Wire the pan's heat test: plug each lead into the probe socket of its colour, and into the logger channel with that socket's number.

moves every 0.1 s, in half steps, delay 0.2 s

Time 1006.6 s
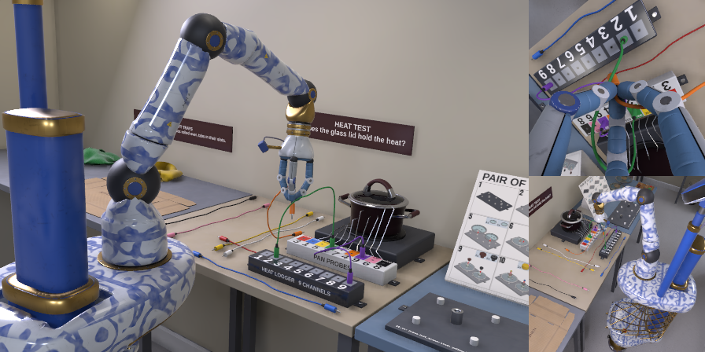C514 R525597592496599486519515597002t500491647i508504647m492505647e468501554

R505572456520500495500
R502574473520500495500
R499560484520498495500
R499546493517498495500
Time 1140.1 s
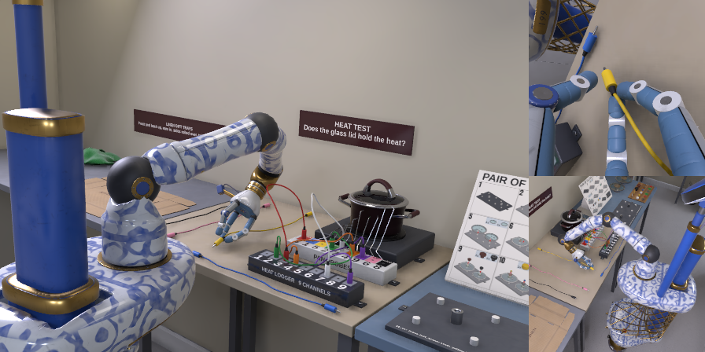C514 R479638630453567442542575551013t500474650i508504647m493504647e500557594

hold
Rt500505498
Rt500506497i499498499m501499499
Rt500507496i498497499m501498498
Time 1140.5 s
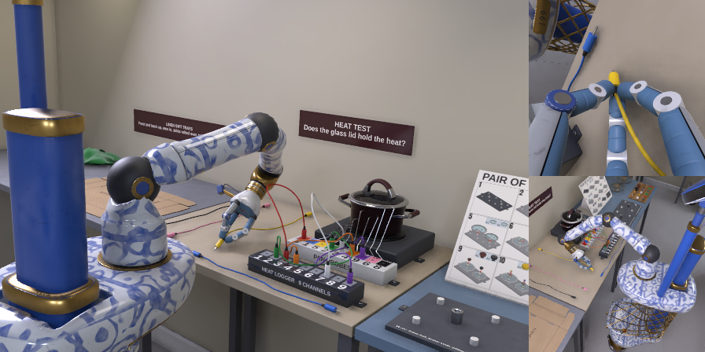C514 R479638630453567442542575551004t500488648i508505647m493505647e500557594

Rt500508495i497496498m501497497
Rt500508495m502496497
Rt500508496i497495497m502495498
hold
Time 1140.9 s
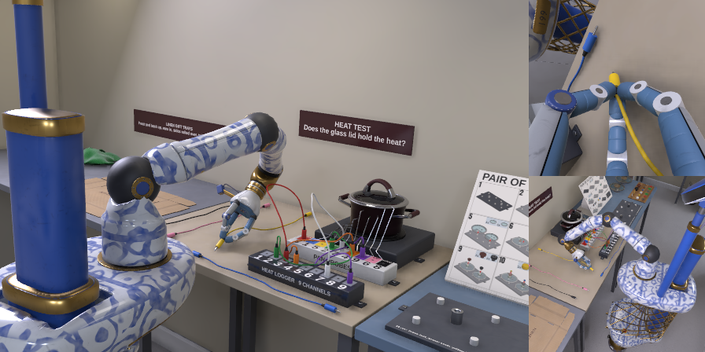C514 R479638630453567442542575551003t500490646i507505647m492505646e500557594

R500496500
R500488500501500499500
R500478497503502497500e505482487
R503462492503502494500e505468476
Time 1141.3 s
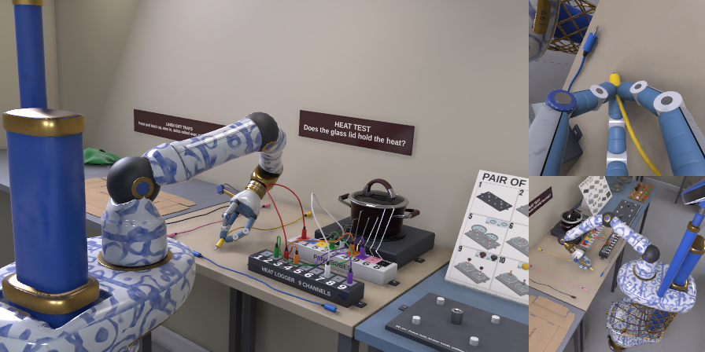C514 R479637630453567443542574552002t500491646i507505647m492505646e500556594

R509446478506502492500
R514436457510502488500
R522430433513504482500
R528426413516506479500
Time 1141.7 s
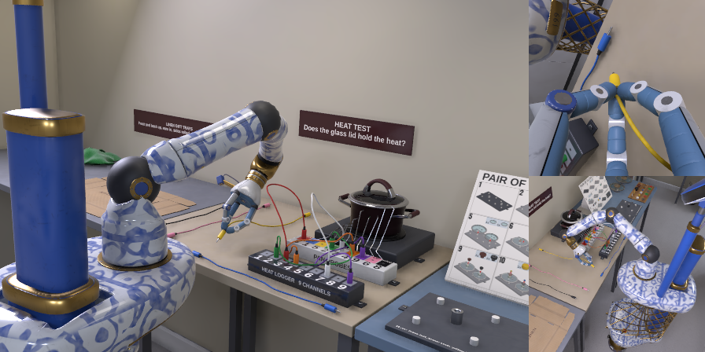C514 R480627625457573447548569555002t500491646i507505647m492504646e501545586

R531424402518506478500e469384377
R533426398518508478500
R533428398518508478500
R534430402518508478500
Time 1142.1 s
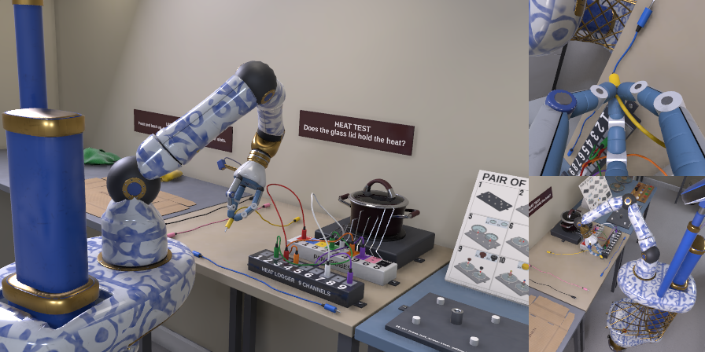C514 R487612606467585459561552560002t500491646i507505647m492504646e494520561

R542442408518508478500
R557466421520506478500e410446434
R572494437519506479500e445472450
R590520453519508479500e487496463
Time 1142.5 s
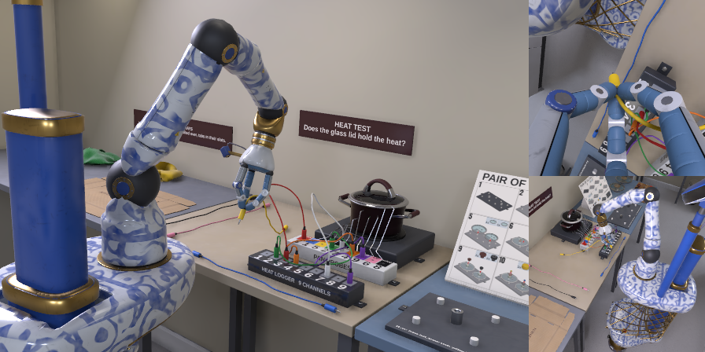C514 R497600588481595474571531563002t500491646i508505647m492504646e472502542

R600538466520508478500e515510466
R604546470520508478500e531518465
R598548473520508478500e532522467
R581548478520508478500e525520468
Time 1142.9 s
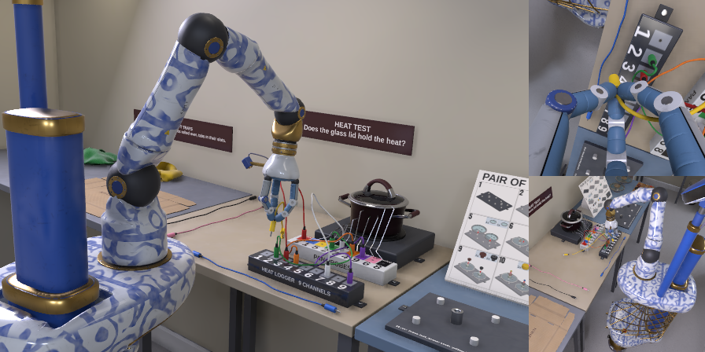C514 R517607579494599490578511561002t500491646i508505647m492504646e474504534

R558544483520506481500e516516474
R531540490517506483500e506508480
R513534496513504488500
R503524500509502492500
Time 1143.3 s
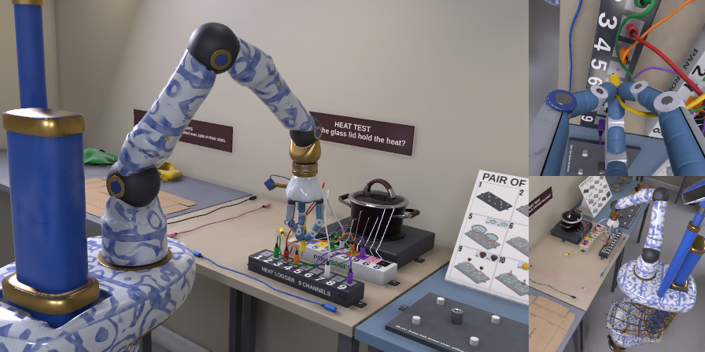C514 R531617576507600503581493557002t500491646i508505647m492504646e478507528

R499514501506502494500
R499506501
hold
R500500500
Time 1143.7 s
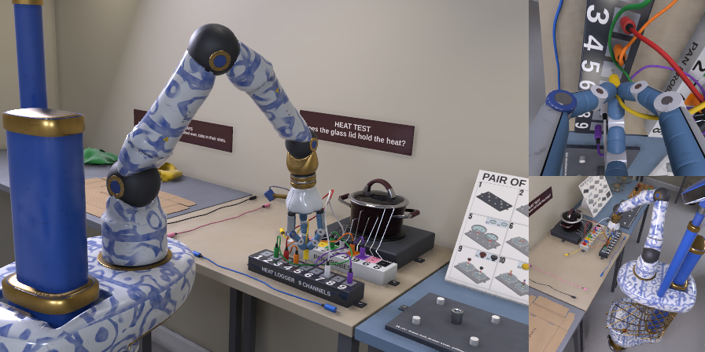C514 R531620576511599508582487556002t500491646i508505647m492504646e478507527

hold
R500502500
R503506500
R503508500
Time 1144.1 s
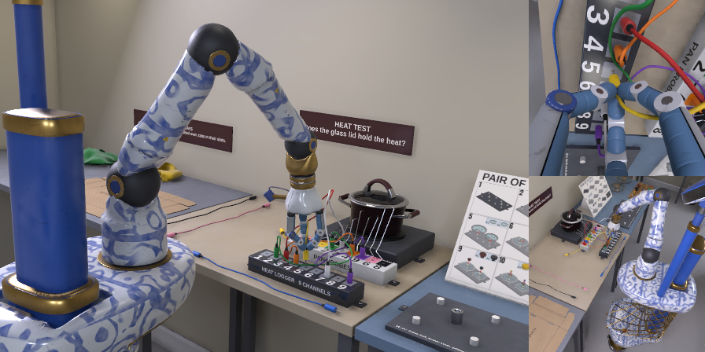C514 R531620576511599508582486556002t500491646i508505647m492504646e478507527

R503510500
R500510500
R500508500
R500506500
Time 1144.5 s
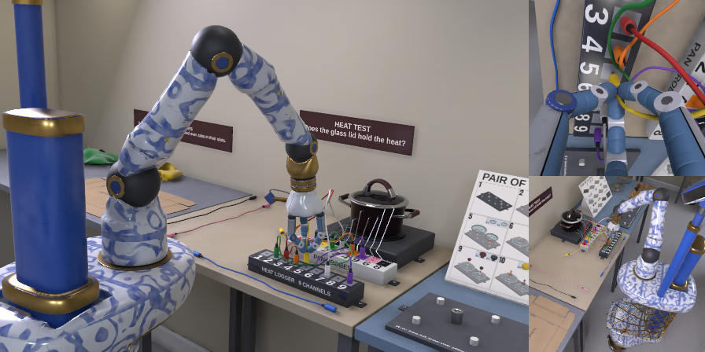C514 R532622576511599508582486556002t500491646i508505647m492504646e479508527

hold
hold
hold
R501504501493500510500
R503506503487500518500
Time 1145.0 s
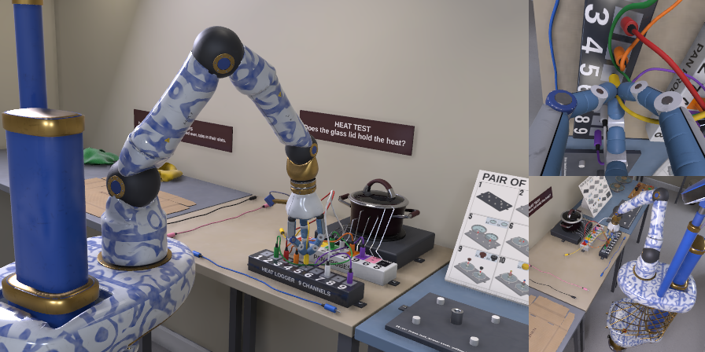C514 R532623576511599508582486556002t500491646i508505647m492504646e480509527

R503516503488500517500
R501524501493500510500
R500526500496500504500
R499528499t500497502i498498500m503501501
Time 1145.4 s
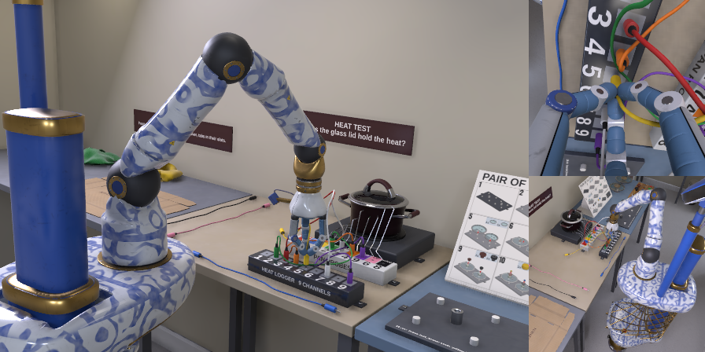C514 R532624576502600501583497556002t500491646i508505646m491503646e485512529

R500518500t500496503i497497500m505502501
R500510500t500495504i497497501m506503502
R500502500t500496503i496496501m507504502
R497496500i495497500m508505501
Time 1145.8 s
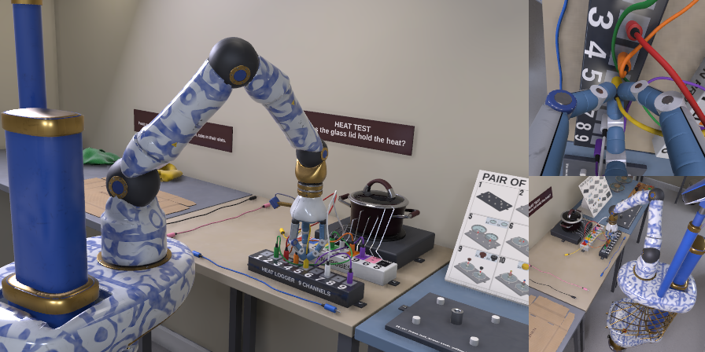C514 R532627576501600500583499556003t500489647i508504647m492503647e487513530

R497496500t500502499i494497498m509505498
hold
Rt500504497i502502497m491494498
Ri506504499m493493498
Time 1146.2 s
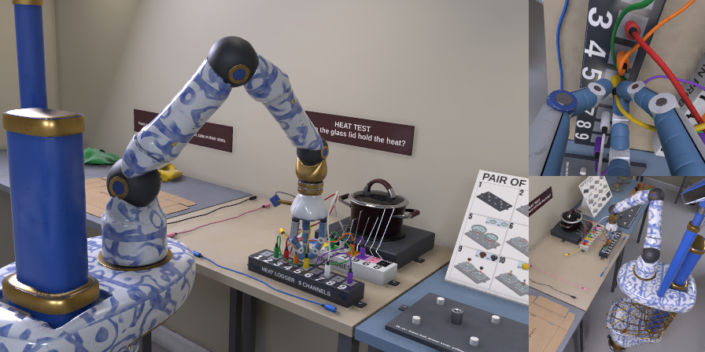C514 R532626576501600500583500556004t500487649i507504649m497510649e487513530

Rt500503499i500500499m496495499
Rt500497499i504502500m495499499
R500498500t500496499m495501498
R500490500t500495499
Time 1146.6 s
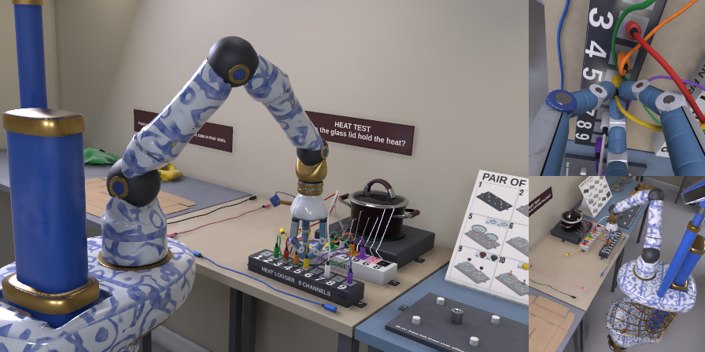C514 R532626576500600500583500556005t500490647i509506647m491506647e487513530

R500478500t500498500m498501500
R500456503m500501501e482488492
R501436507
R500414514
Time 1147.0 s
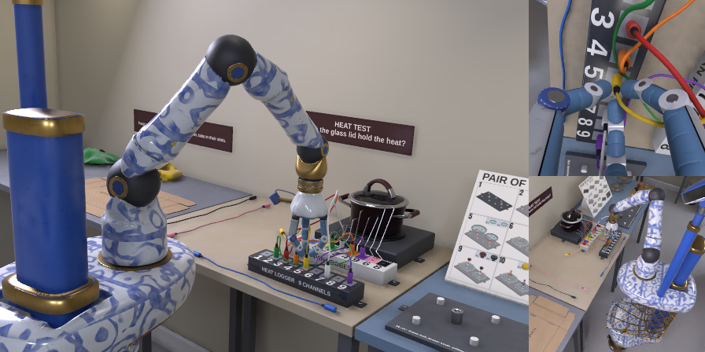C514 R532623576500600500583500556013t500485646i511507647m487506646e485512530

R498398524
R496390534499498501500
R496392542e470480520
R493410559e489492524
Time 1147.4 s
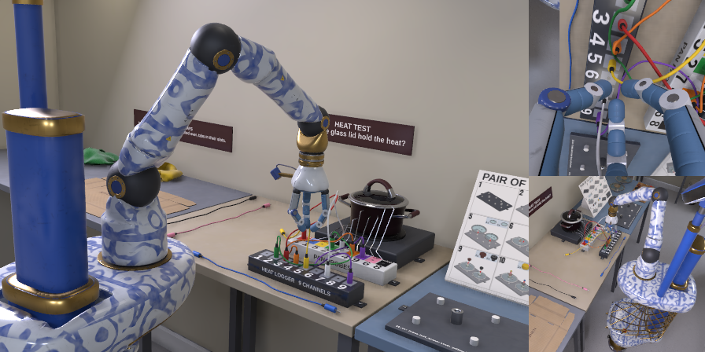C514 R532606579501600500583500556013t500486646i512507647m487507647e477506530

R491436580e510502531
R486466604499498501500e531512545
R484488620e548522556
R484498628e552530566
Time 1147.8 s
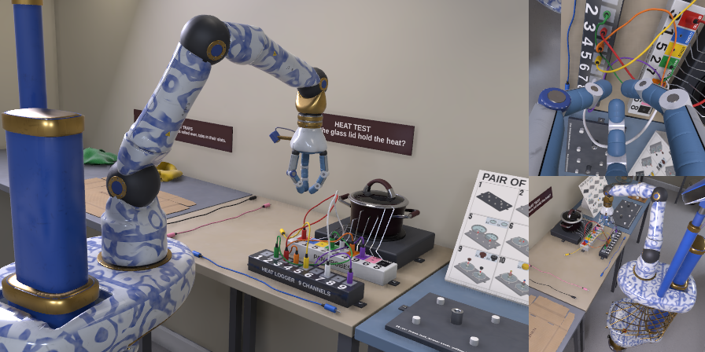C514 R530587591500600499582500557013t500486646i512507647m487507647e474504536

R485504627e548536573
R484520617500498497500e545540576
R486540607
R488566594
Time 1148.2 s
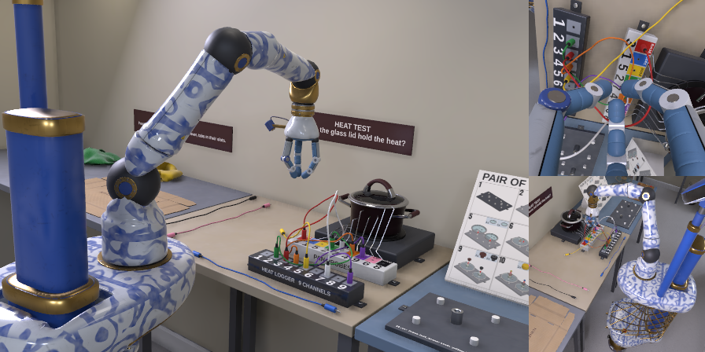C514 R526586620499600498582502558012t500486646i512507647m487507647e487512554

R489588582500498500500
R490600573
R491604572
R491604569e527566563
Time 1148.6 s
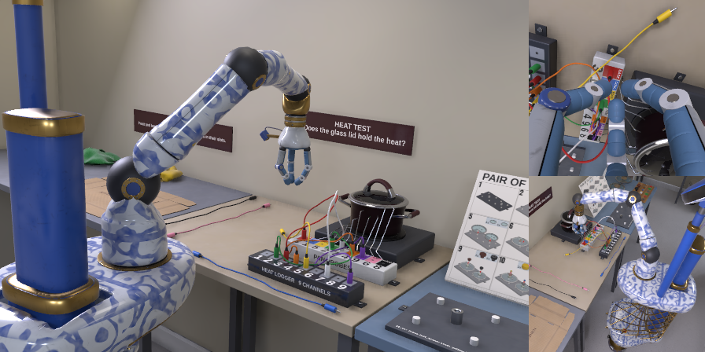C514 R523601640500600496581502559012t500486646i512507647m487507647e494523570

R491602563501498499500e522568559
R494592549e516560549
R496576534
R500552514
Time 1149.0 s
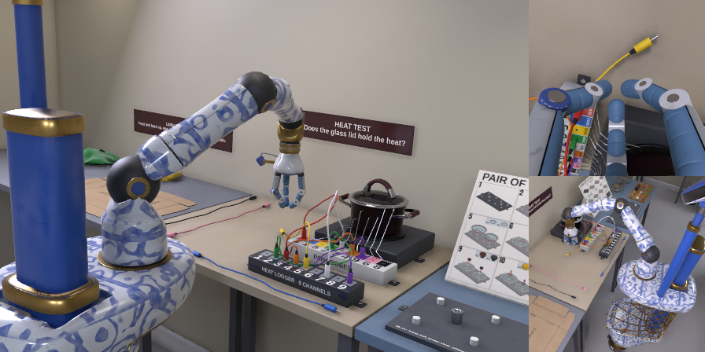C514 R521620652500600496581503559012t500486646i512507647m487507647e498534580

R501530504501498499500
R500512500
R500504500
hold
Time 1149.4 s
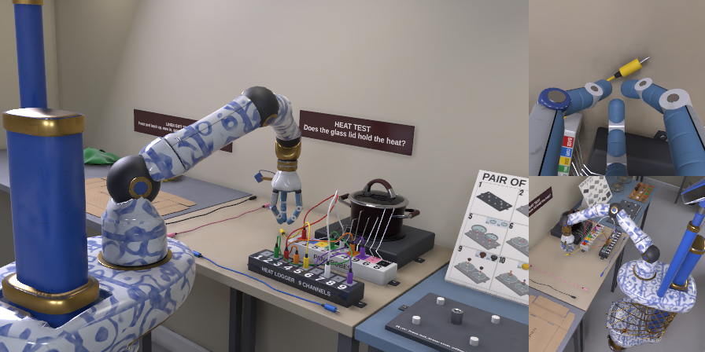C514 R521633657500600496580502560012t500486646i512507647m487507647e499541586

hold
Rt500495500i511506500m496503500
Ri512507500
Ri512507500
Ri514509500
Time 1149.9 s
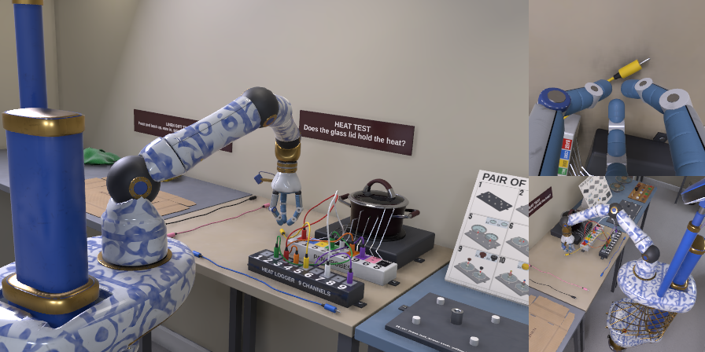C514 R521633657501600496580502560014t500485646i513507647m487507647e499541586

Ri516509500
Ri516509500
hold
hold
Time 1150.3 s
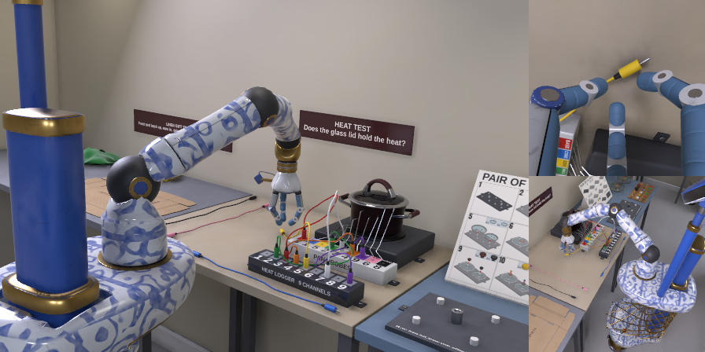C514 R521633657501600496580502560035t500481646i532519647m483510647e499541586

hold
hold
R500512497500498500500
R497524494500496500500
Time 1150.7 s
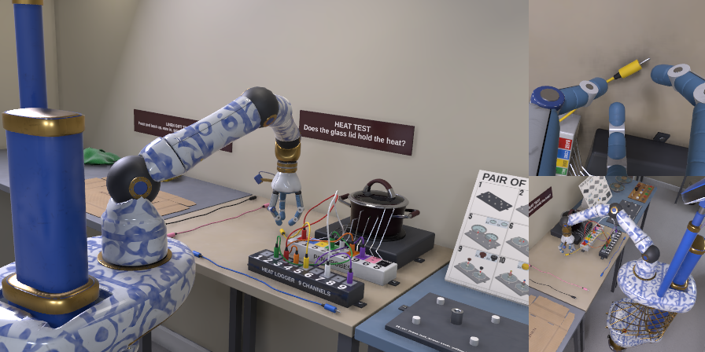C514 R521633657501600496580502560041t500481646i540523647m483510647e499541586

R497532494500494500500
R499534496
R500526497500498500500
R499516499
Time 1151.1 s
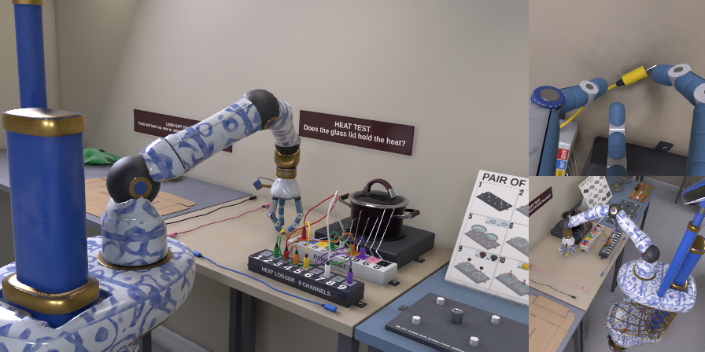C514 R520639656501600496578502563041t500481646i540523647m483510647e500543586

R499508499
hold
hold
Ri498500500
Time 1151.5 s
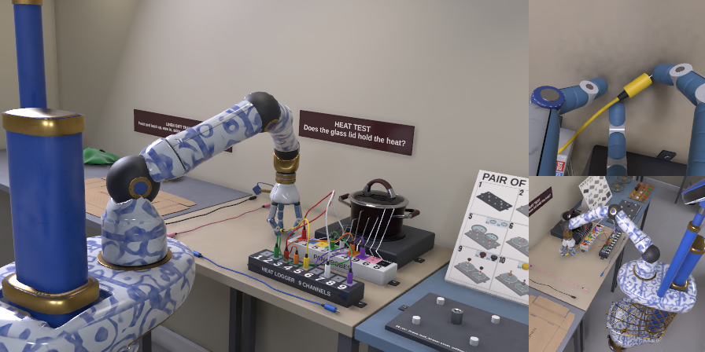C514 R520641656501600497578502563042t500481646i541524647m483510647e500544586

hold
Ri497500500
Rt500511500i498500500m510494500
Ri498499500
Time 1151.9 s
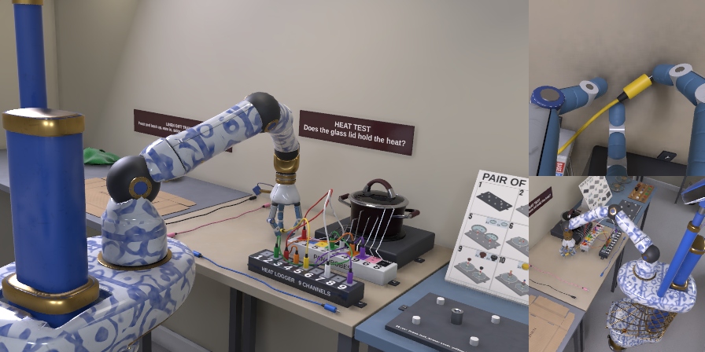C514 R520641656501600497578502563041t500481646i541524646m483510647e500544586

hold
Ri500498501
Ri501498501
hold
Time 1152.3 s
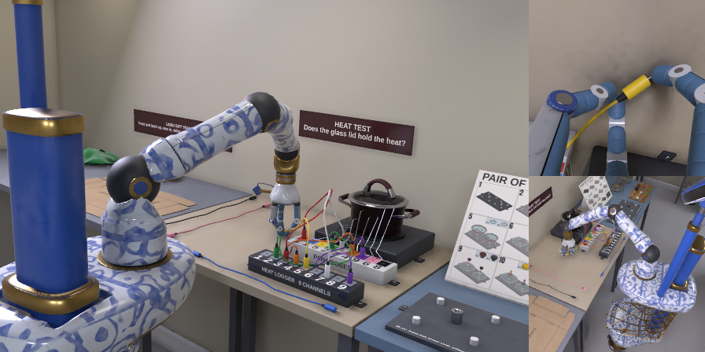C514 R520641656501600497578502563027t500491647i540524646m492505647e500544586

hold
Ri500501500
Ri499502499
Ri499504499
Ri498504498
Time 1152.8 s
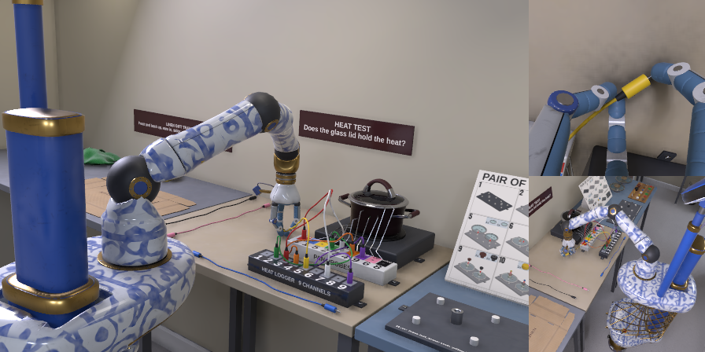C514 R520641656501600497578502563027t500491647i541522647m493504647e500544586

Ri499504499
Ri499501500
Ri501498501
R500498500507500502500
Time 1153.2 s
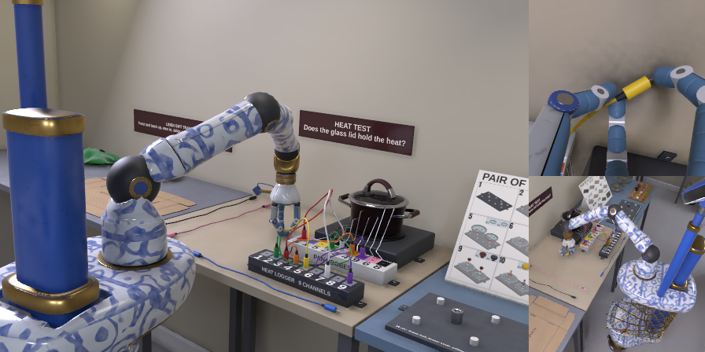C514 R520641656501600496578502563027t500491647i539526646m493504647e500544586

R500496497525500504500
R500494494545500507500e534476410
R500490492559500510500i500499500
R500490492568500513500
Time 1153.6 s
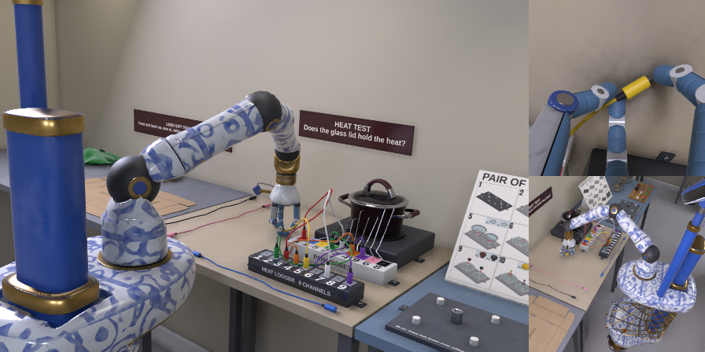C514 R520641656499600508578495563027t500491647i540524646m493504647e504541577

R499492493570498513500
R500492494569500512500
R502492496562500510500
R500492497548500507500
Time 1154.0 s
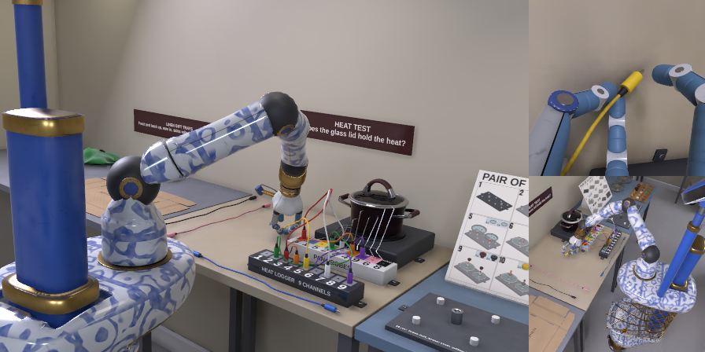C514 R520639656491585552579474556027t500491647i541524646m493504647e513546551

R501496499527500505500
hold
hold
hold
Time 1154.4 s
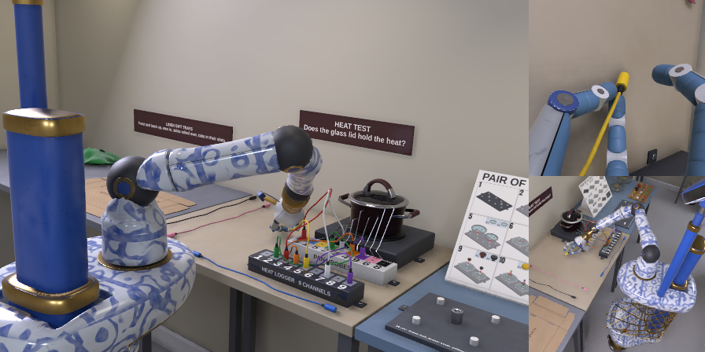C514 R520638656488567573580463547027t500491647i541524646m493504647e517558538

hold
hold
Ri484491500
Ri490494504
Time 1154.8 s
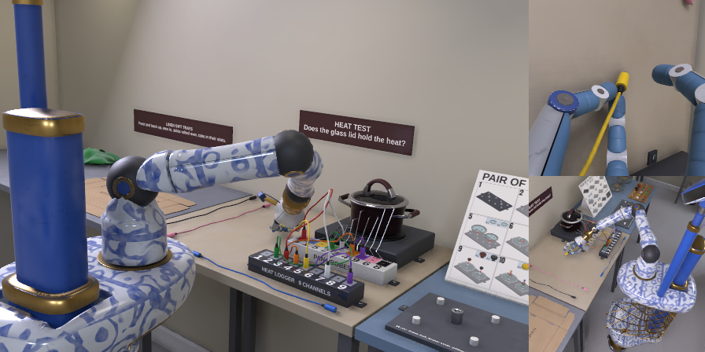C514 R520638656488567573580463547027t500491647i541524646m493504647e517558538

Ri490494504
Ri489494502
Ri486492499
Ri484491498
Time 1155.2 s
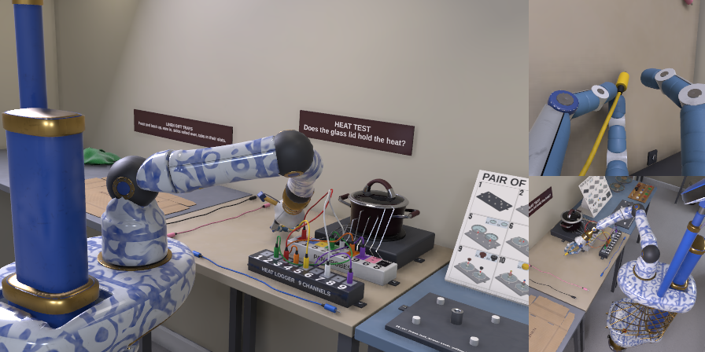C514 R520638656488567573580463547018t500491647i529517650m493504647e517558538

Ri484491497
hold
hold
Rt500501500i496497498
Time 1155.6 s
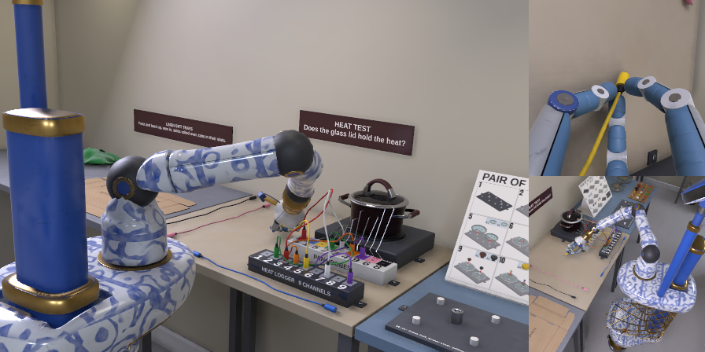C514 R520638656488567573580463547005t500491647i513508648m493504647e517558538

Ri495496497
Rt500503500i493495496m501500499
R500498500t500503499i492494495
R500492500t500504498i491494494m502500498
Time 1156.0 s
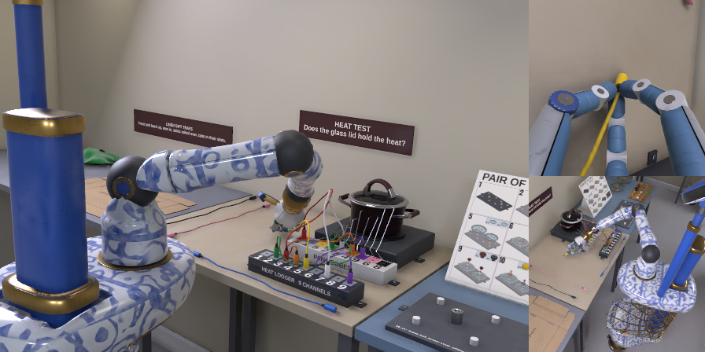C514 R520638656488567573580463547003t500491647i510506647m492504647e517558538

R500482500499502501500i490494494
R500464497496504504500i490494494m504500499
R499448493491508508500
R498430480484514512500e475430494
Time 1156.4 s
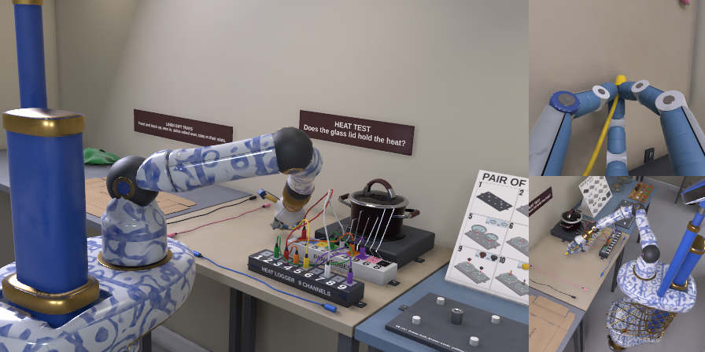C514 R520634656488568573581465546002t500492647i508505646m492504646e516555538

R495414469477520519500
R496402457472526523500
R494398450468530525500
R495400442465534525500
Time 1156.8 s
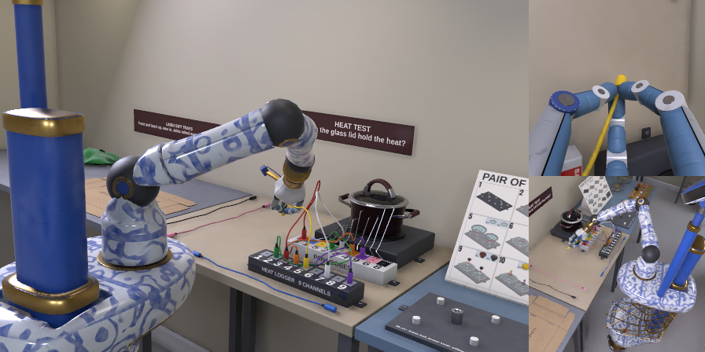C514 R520617649489576564591482538002t500492647i509505646m492504647e508537536

R493408438467534523500e437420491
R499430429468536522500e444438490
R511454424467538520500e452452496
R534476429466538519500
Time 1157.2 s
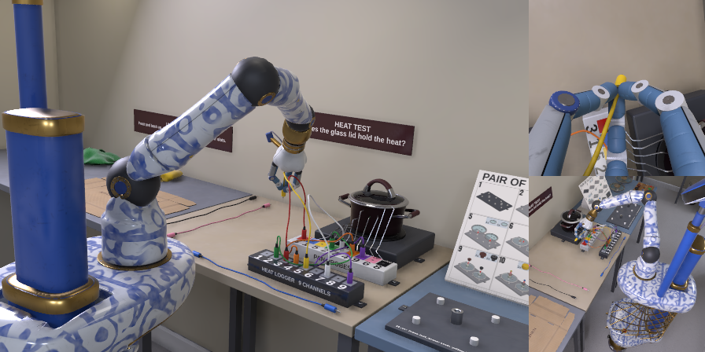C514 R518598635489588547599504515002t500492647i509505646m492504647e495519534

R560492441466538516500
R585506456466540513500
R596518467466540510500e535530555
R586540477466542508500e542540559
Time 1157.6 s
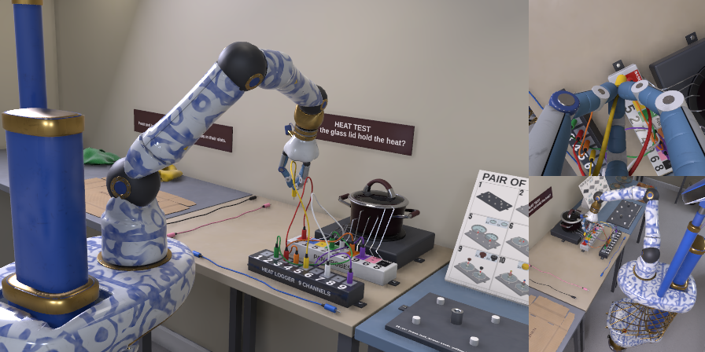C514 R527596623489595531598515489002t500492647i509505646m492504647e491515536

R567564483466542505500e539544562
R544578491469538502500
R526580495473534501500
R513566499479528498500
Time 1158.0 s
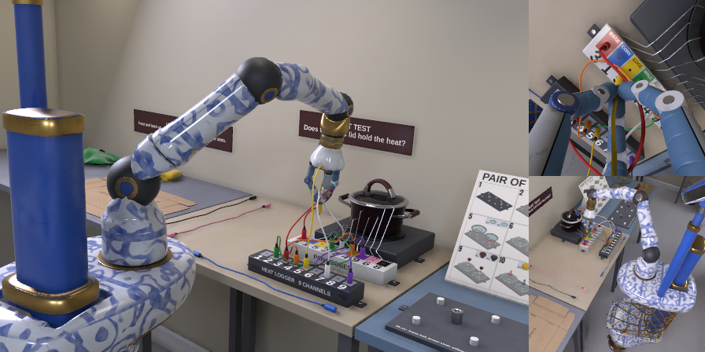C514 R543605618489599511589515457002t500492647i509505646m492504647e499523548

R506548500483520497500
R503530500489514497500
R500518500493508498500
R500508500497504500500
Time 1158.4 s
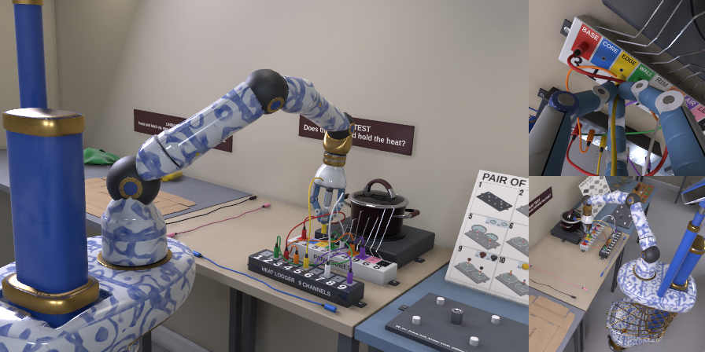C514 R546618617490599498579507440002t500492647i509505646m492504647e503529558

hold
hold
hold
hold
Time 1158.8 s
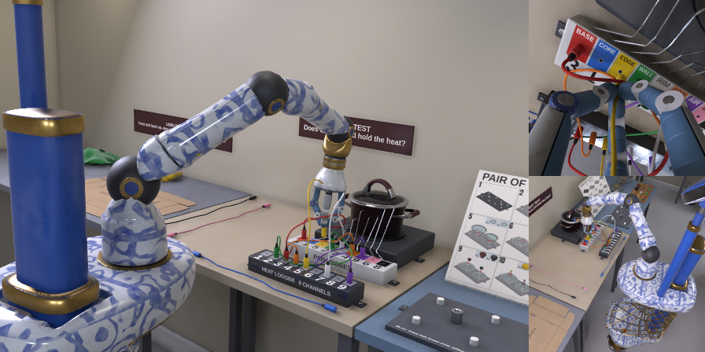C514 R546619618490599497577506437002t500492647i509505646m492504647e503530560

R497504500
R494508500
R494510500
R497510500
R497510500
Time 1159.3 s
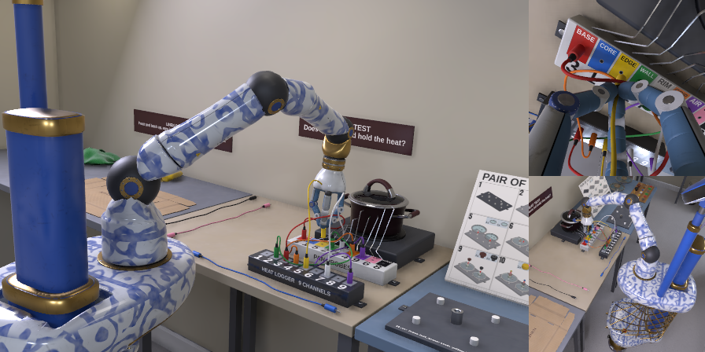C514 R545620618490599497578506437002t500492647i509505646m492504647e503530560

R499508501
hold
hold
hold
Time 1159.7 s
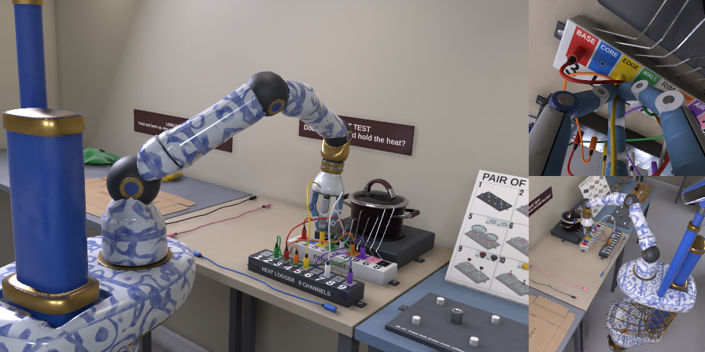C514 R545622618490599497578506437002t500492647i509505646m492504647e503531560

hold
R500504494503500492500
R500508492506500483500
R500514492505500485500t500500499i500500501m501500500
R502524496503500492500e500498489
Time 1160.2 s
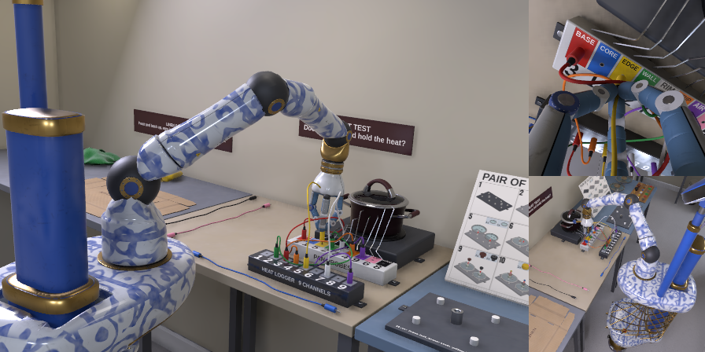C514 R545623617494600498578503437002t500492647i508505646m492504647e502528558

R503532500t500501500m502499499
R501530499501500499500i500499500m504498498
Rt500503500i499498499
R501514501t500504499i498498499m505498498
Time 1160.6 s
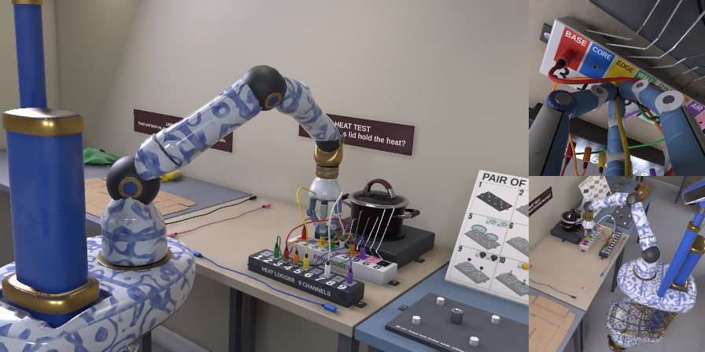C514 R545626617500600500578500437003t500491646i509505647m492504647e502527557

R501502501
R501494501
R501494501t500501499i498499499m501499499
Ri497499498m502498499
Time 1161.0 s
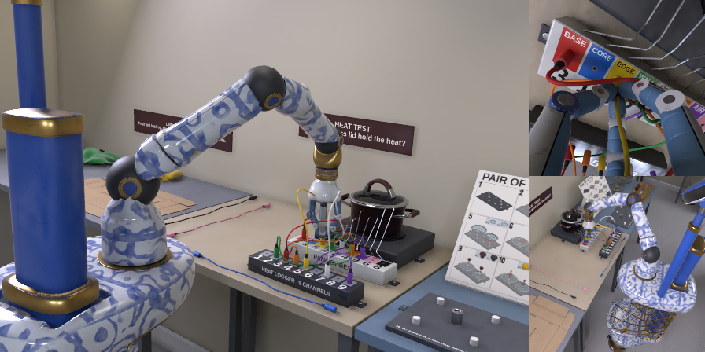C514 R545626616500600500578500437004t500491647i510506647m492505647e501527557

Rt500502498i496498498m503497499
Rt500504497i495498498m505496498
R500498500t500505497i495497498m506496497
Rt500506497i494497498m508496496
R500498500
